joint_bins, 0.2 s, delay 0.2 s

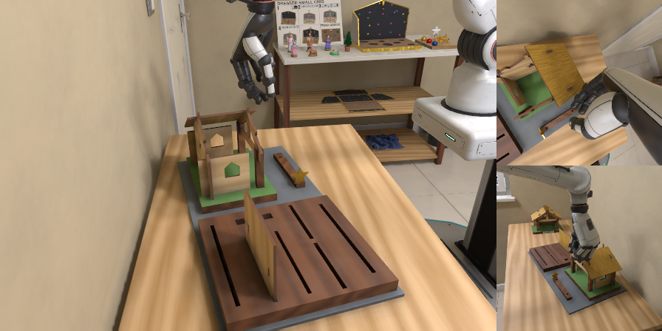R joints -2 29 76 -29 85 33, 680 50 218, -31 43 -85, 49 -69 -52, 15, tips 21 48 176, 34 85 178, 8 85 178, -14 57 94, -30 55 85. Torso joints 486. Base. Camera 832 994 533, -10 -87 -48, -99 13 -4

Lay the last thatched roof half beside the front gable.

109 128 126 107 129 135 29 128 128 128 128 128 128 128 128 128 128 128 128 128 128 128 128 128 128 128
